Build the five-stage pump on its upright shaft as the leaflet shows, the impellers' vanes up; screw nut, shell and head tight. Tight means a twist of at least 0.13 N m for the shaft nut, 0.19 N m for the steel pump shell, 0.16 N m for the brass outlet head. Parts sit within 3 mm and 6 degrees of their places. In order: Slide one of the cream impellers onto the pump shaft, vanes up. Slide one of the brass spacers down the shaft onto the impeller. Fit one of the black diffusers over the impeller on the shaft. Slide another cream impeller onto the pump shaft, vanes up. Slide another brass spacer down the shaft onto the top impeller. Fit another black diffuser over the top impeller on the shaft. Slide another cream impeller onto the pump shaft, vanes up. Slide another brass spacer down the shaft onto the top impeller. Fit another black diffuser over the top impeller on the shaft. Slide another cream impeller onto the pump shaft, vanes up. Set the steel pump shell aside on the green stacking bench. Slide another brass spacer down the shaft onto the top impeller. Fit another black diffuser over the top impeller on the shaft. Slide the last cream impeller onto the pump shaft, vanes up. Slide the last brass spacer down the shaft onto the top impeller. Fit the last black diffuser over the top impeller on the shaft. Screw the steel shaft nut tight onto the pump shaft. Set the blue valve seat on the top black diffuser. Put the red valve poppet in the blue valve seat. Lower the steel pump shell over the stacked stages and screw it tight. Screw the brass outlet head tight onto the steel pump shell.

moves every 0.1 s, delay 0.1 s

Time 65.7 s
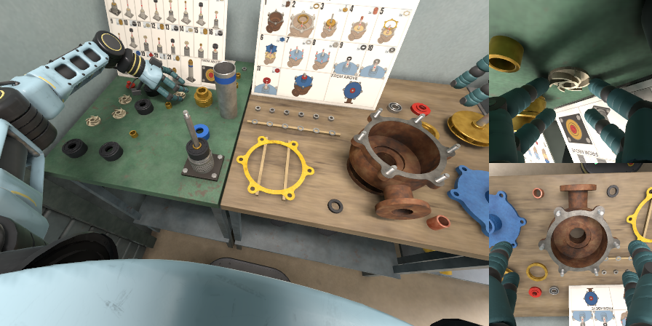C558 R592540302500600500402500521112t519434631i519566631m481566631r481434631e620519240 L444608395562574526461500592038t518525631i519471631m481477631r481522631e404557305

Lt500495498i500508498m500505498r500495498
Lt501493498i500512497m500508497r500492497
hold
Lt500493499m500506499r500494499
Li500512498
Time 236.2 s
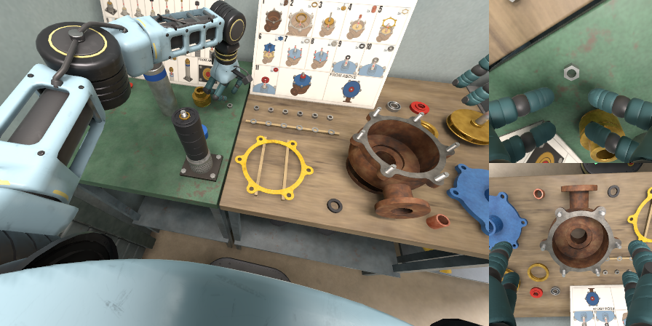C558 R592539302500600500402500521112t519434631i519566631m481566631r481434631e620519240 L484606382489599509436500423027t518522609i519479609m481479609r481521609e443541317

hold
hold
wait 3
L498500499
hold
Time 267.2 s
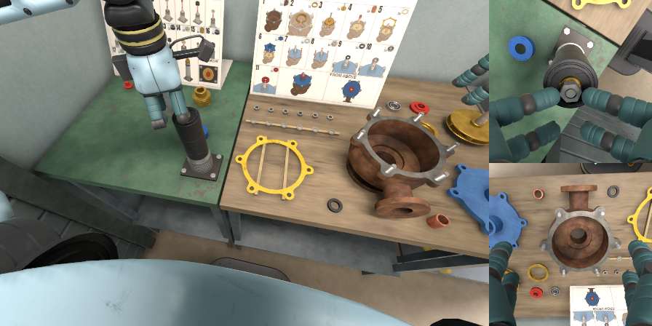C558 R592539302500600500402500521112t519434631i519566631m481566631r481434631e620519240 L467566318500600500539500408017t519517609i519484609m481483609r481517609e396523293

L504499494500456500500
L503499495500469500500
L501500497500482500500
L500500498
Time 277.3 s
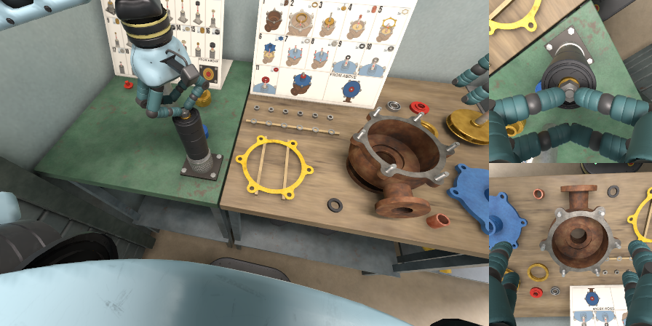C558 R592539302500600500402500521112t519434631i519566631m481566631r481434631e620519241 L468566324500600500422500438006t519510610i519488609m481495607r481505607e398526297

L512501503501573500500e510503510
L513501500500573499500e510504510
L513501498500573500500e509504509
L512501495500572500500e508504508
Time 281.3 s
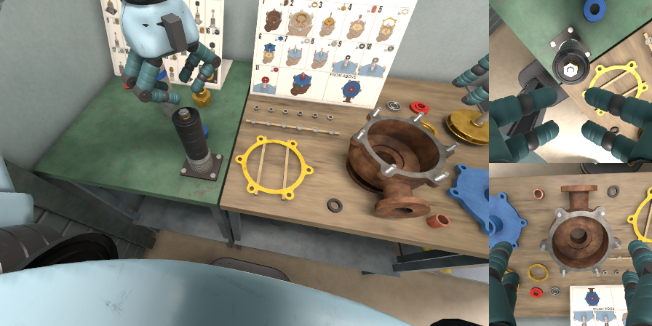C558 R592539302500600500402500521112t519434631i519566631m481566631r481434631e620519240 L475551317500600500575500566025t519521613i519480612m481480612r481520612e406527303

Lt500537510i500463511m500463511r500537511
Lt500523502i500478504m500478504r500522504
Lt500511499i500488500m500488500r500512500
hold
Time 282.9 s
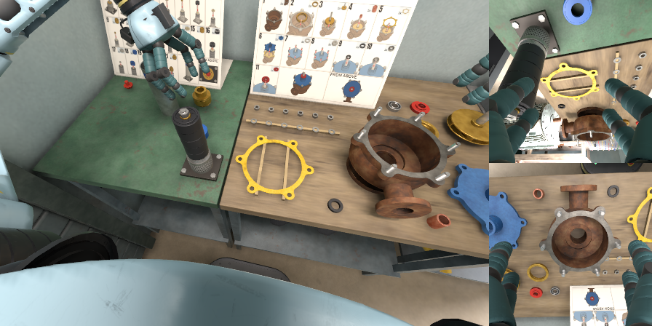C558 R592539302500600500402500521112t519434631i519566631m481566631r481434631e620519240 L470563343541589479543501590069t519542631i519456632m481457631r481544632e399539300

L499559503t500492499i500510499m500511499r500490499
L499563500t499500500i500501500m500501500r500499500
L500562499t500502500m500498500e495515496
L499553499
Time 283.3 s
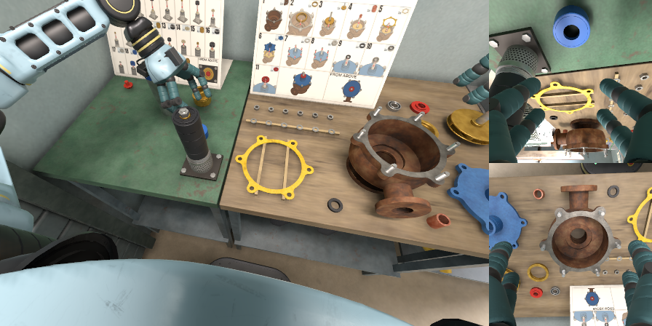C558 R592539302500600500402500521112t519434631i519566631m481566631r481434631e620519240 L469584346546587480538501592059t518538631i519462631m481463631r481538631e396546299

L500541498
L500527498
hold
hold
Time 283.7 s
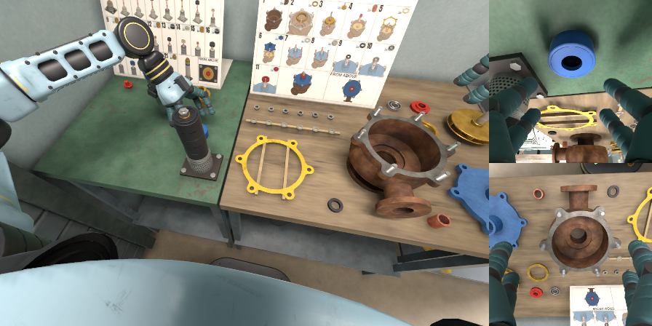C558 R592539302500600500402500521112t519434631i519566631m481566631r481434631e620519240 L469598346546587481538500592065t519541631i519460632m481459631r481540632e395549298

L499501499
hold
hold
L500504500
L499508500
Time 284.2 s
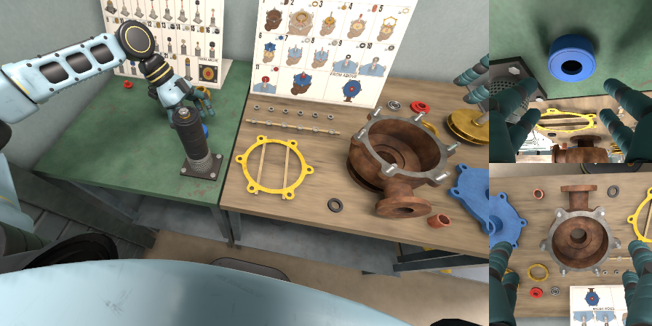C558 R592539302500600500402500521112t519434631i519566631m481566631r481434631e620519240 L469598346546587481538500593065t519541631i519459632m481459631r481540632e395550298

L499515500
L499518499
L500518499
L500514499
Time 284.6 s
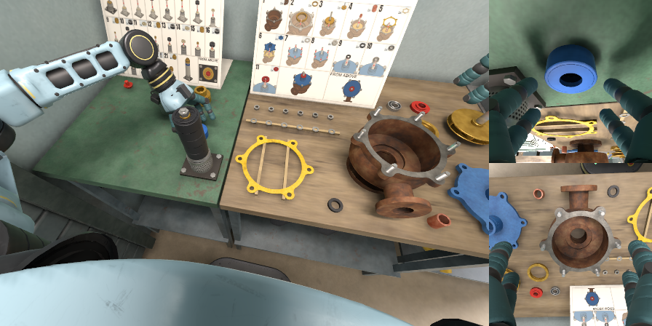C558 R592539302500600500402500521112t519434631i519566631m481566631r481434631e620519240 L469603346546587481538500593065t519541631i519459632m481459631r481541632e395551298

L500508499
hold
hold
hold
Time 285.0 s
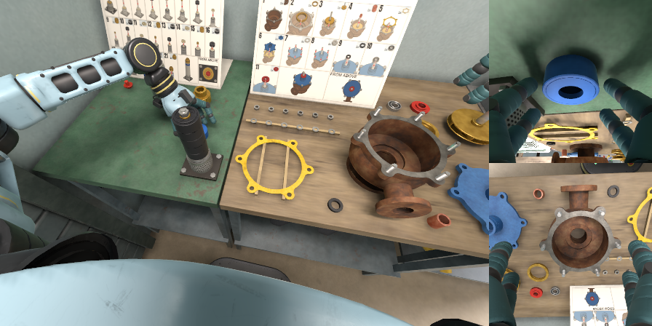C558 R592539302500600500402500521112t519434631i519566631m481566631r481434631e620519240 L469606346546587481538500593065t519541631i519459632m481459631r481541632e395552298

Lt500494500i500505500m500506500r500495500
Lt500488500i500511500m500512500r500489500
Lt500488500
Lt500488500i500512500m500512500r500488500
Lt500501500i500500499m500512500r500488500
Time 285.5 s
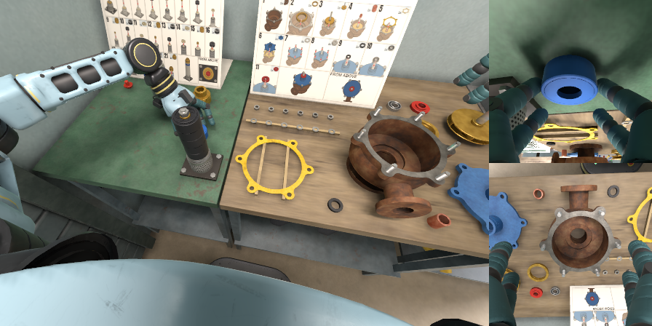C558 R592539302500600500402500521112t519434631i519566631m481566631r481434631e620519240 L469606346546587481538500593050t519532631i519465632m481469631r481532632e395552298

Lt500498499i500506499m500503499r500497499
Lt500494499i500512498m500505498r500495498
Lt500492499i500513498m500504498r500496498
Lt500490499i500514498m500506498r500494498
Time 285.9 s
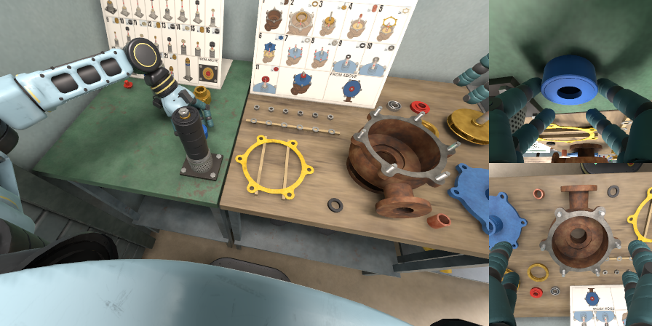C558 R592539302500600500402500521112t519434631i519566631m481566631r481434631e620519240 L469606346546587481538500593049t519532631i519466631m481476630r481524631e395552298

hold
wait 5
L500499500
hold
hold
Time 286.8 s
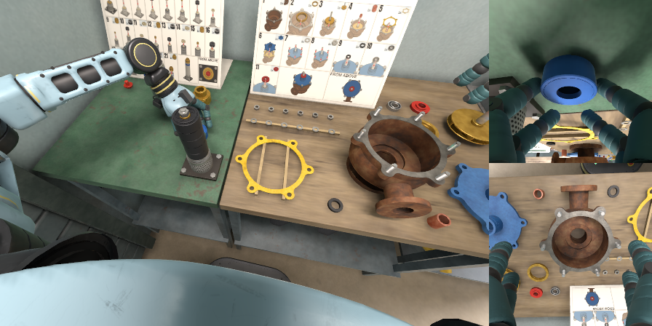C558 R592539302500600500402500521112t519434631i519566631m481566631r481434631e620519240 L469606346546587481538500593048t519531631i519466632m481481629r481519629e395552298

hold
L500490499
L500479499
L500464499
L500453499
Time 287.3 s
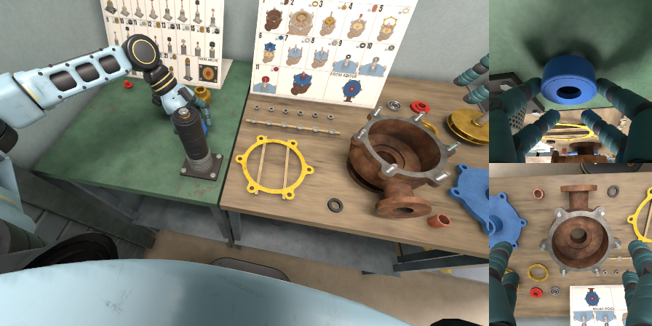C558 R592539302500600500402500521112t519434631i519566631m481566631r481434631e620519240 L469604346546587481538500593048t519531631i519466632m481481629r481519629e395551298

L500441498500499500500e500482502
L501433496500498500500e502479502
L502428492500495500500e501478501
L503427486499491499500e499479498
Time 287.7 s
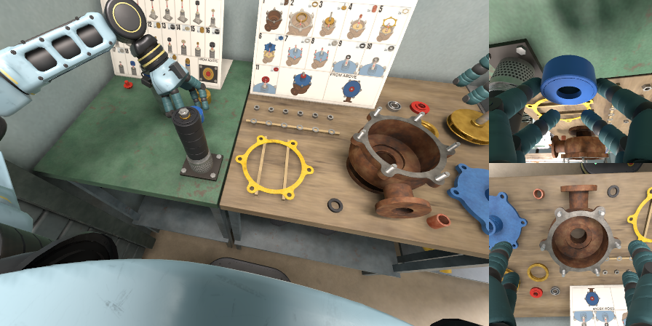C558 R592539302500600500402500521112t519434631i519566631m481566631r481434631e620519240 L469586346546587482537500593048t519531631i519466632m481481629r481519629e395547298

L505430478499484500500e493481491
L506435469499478500500e489483486
L508446462500472500500e485485480
L509459457499469499500
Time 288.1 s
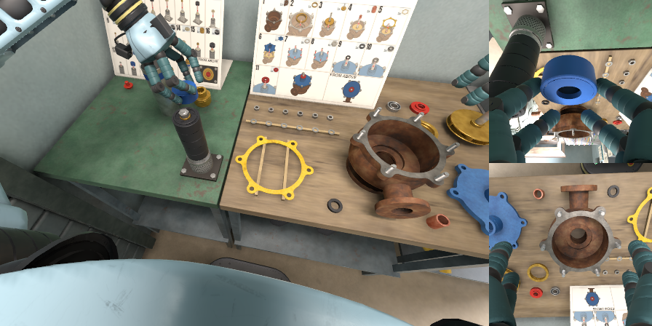C558 R592540302500600500402500521112t519434631i519566631m481566631r481434631e620519240 L470563341549587490521500598048t519531631i519466632m481481629r481519629e392540295

L509473457499468499500
L508485459499470499500
L507497467499475499500
L505504475499482499500
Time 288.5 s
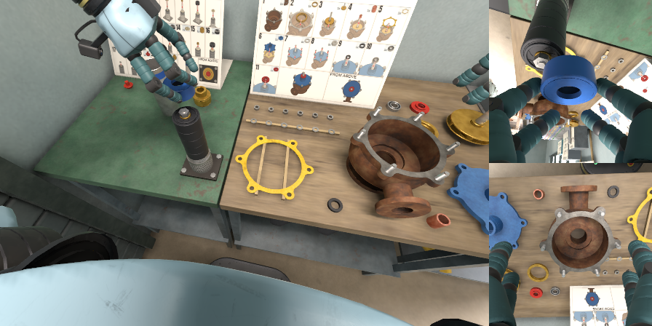C558 R592539302500600500402500521112t519434631i519566631m481566631r481434631e620519240 L473552328549587508485499599048t519531631i519466632m481481629r481519629e387537288

L503505485499490500500
hold
hold
hold
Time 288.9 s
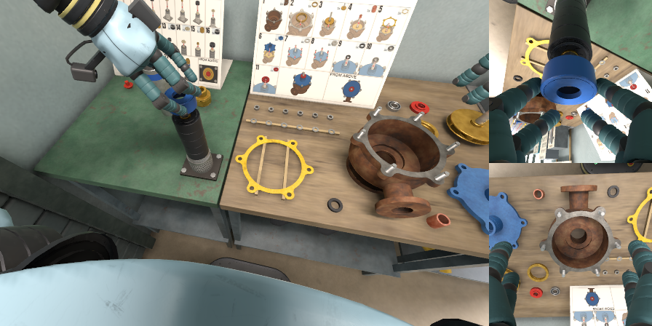C558 R592539302500600500402500521112t519434631i519566631m481566631r481434631e620519241 L475553322548586515470500595048t519531631i519466632m481481629r481519629e385537285

hold
L499501499
L499503500
L499506500
L499509499
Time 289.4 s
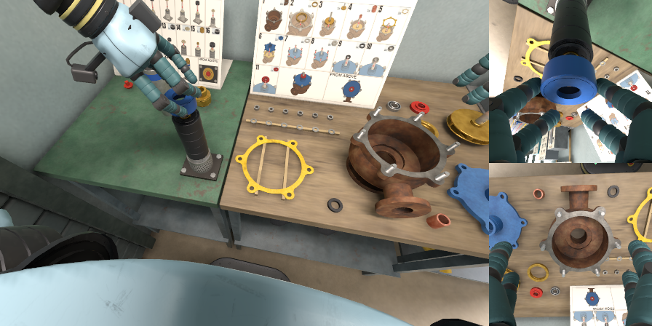C558 R592539302500600500402500521112t519434631i519566631m481566631r481434631e620519240 L475553322548587515470500595048t519531631i519466632m481481629r481519629e385537284

L499511499
L500512499
L500511499
L500509499
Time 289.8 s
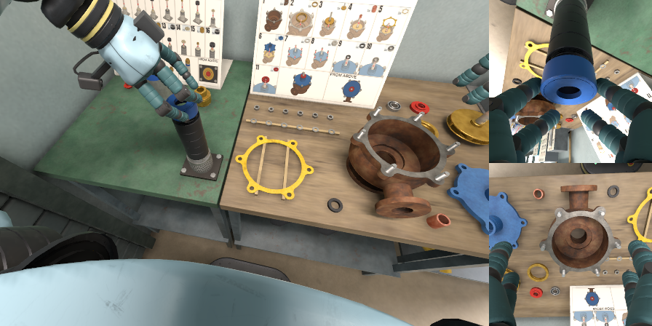C558 R592539302500600500402500521112t519434631i519566631m481566631r481434631e620519240 L474557322548587515470500595048t519531631i519466632m481481629r481519629e384538283

L499506499
hold
L500502499
L500501499
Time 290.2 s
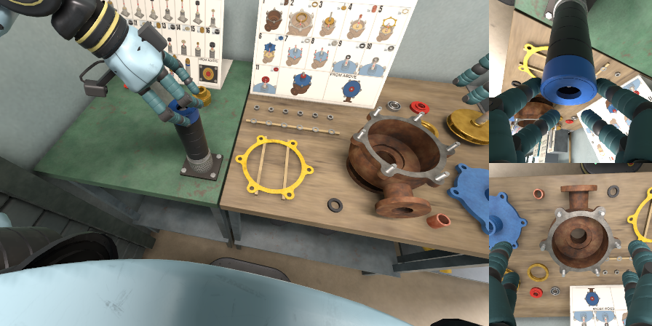C558 R592539302500600500402500521112t519434631i519566631m481566631r481434631e620519240 L474559322548587515470500595048t519531631i519466632m481481629r481519629e384539283

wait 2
Lt500496499i500507499
L500500499t500501500i500501500
L500499499t500502500i500498500m500498500r500502500
L500496499t500504500i500496500m500495500r500505500
L499488500500499500500t500510500i500490500m500483501r500517501
L497479502t500510500i500490500m500482502r500517502
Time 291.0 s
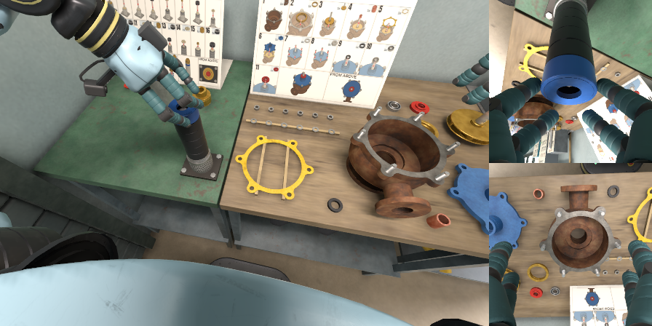C558 R592539302500600500402500521112t519434631i519566631m481566631r481434631e620519240 L474559322548587515470500595054t518534631i519463632m481479629r481522629e384539283

L490473509501496499500t500505500i500495500m500485502r500515502
L482473518501493498500i500502500m500491501r500509501
L470479532501488498500
L459487544501484498500m500497500
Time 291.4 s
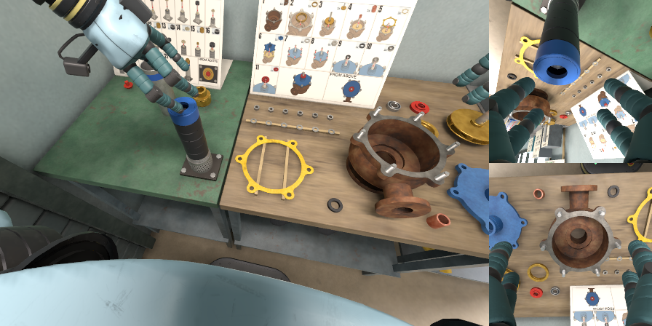C558 R592539302500600500402500521112t519434631i519566631m481566631r481434631e620519240 L471550326548586518465500594067t518541631i519457632m481462631r481538631e384538284

L451497552501481497500
L446506556502480497500
L444513558502479498500
L444518558503478498500
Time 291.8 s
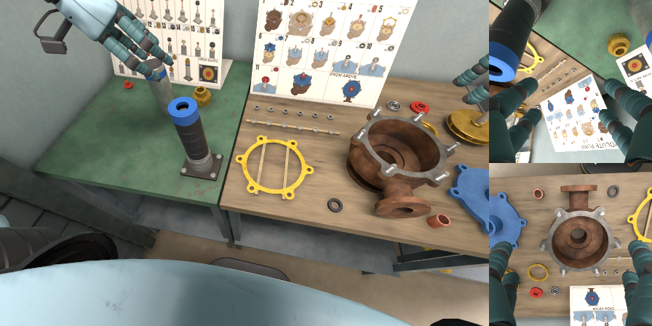C558 R592539302500600500402500521112t519434631i519566631m481566631r481434631e620519240 L455549344546584528446501584065t518541631i519460632m481460631r481539631e383539281

L444521558503478498500
L445524557503478499500e500503499
L445527556504479499500e500503501
L446530556504479499500e502503504
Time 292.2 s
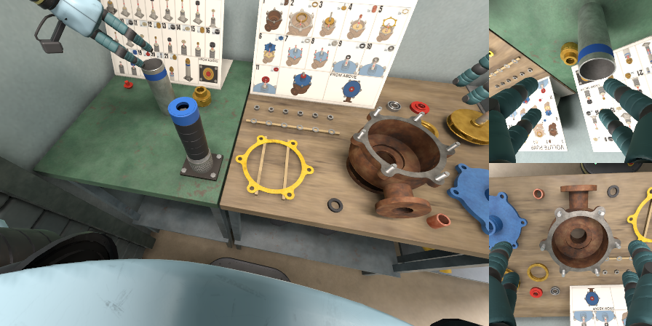C558 R592539302500600500402500521112t519434631i519566631m481566631r481434631e620519240 L439555361541582539430502571064t518541631i519460632m481460631r481540631e382542279

L447533555504479499500e504504508
L448535554504479499500e507503513
L448538553504479500500
L449540552504479500500
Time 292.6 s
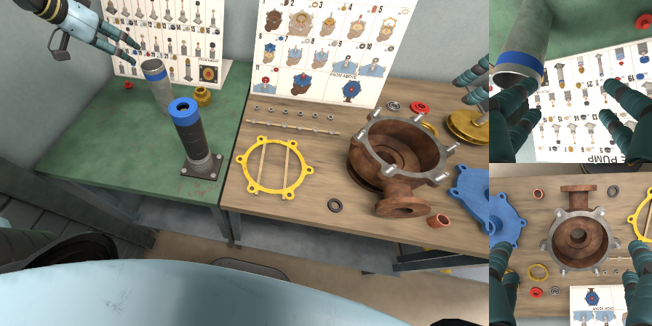C558 R592539302500600500402500521112t519434631i519566631m481566631r481434631e620519240 L421566380533580550415502553064t518541631i519460632m481460631r481540631e383543282

L451544550504480500500
L454547547504481500500
L460549540504484500500
L468548532504487501500
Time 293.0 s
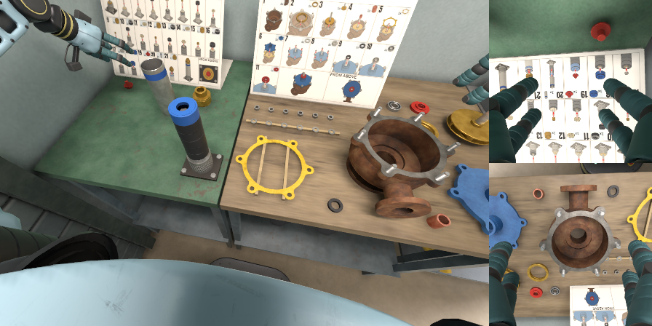C558 R592539302500600500402500521112t519434631i519566631m481566631r481434631e620519240 L403582400521578559405502532064t518541631i519460632m481460631r481540631e388545290

L478542521503490501500
L487533512
L494520505
L498510501
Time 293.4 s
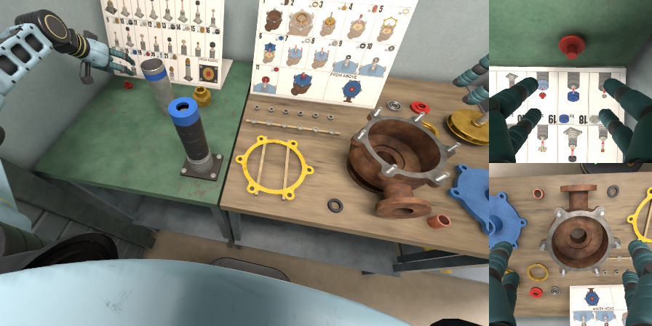C558 R592539302500600500402500521112t519434631i519566631m481566631r481434631e620519240 L395595407515577562402501522064t518541631i519460632m481460631r481540631e393549296

hold
hold
hold
Lt500494500i500505499m500506500r500494500
L501499499t500488500i500511499m500512500r500488500
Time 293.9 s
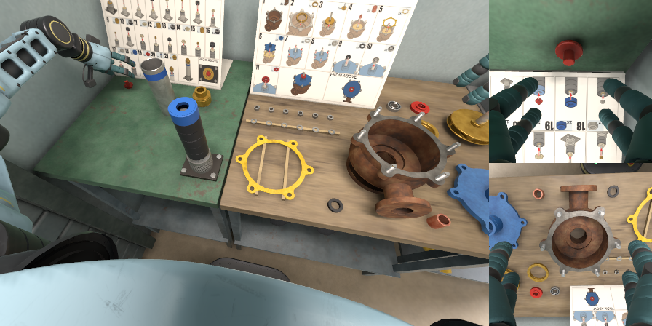C558 R592539302500600500402500521112t519434631i519566631m481566631r481434631e620519240 L395597408514577563402500521064t518541631i519460632m481460631r481540631e394550296

Lt500488500i500511500m500512500r500488500
Lt500488500i500512500m500512500r500488500
Lt500495500i500512500m500511500r500493500
Lt500494500i500505500m500505500r500495500
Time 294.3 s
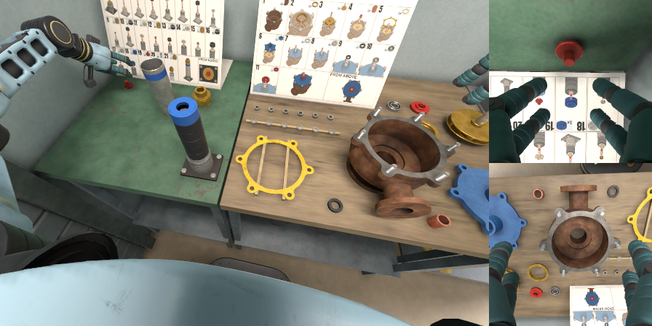C558 R592539302500600500402500521112t519434631i519566631m481566631r481434631e620519240 L395597408514577563402500521042t518528631i519470631m481471631r481528631e394550297

Lt500495500i500505500m500505500r500495500
Lt500496499i500504499m500504499r500495499
Lt500498500i500503500m500502500r500497500
hold
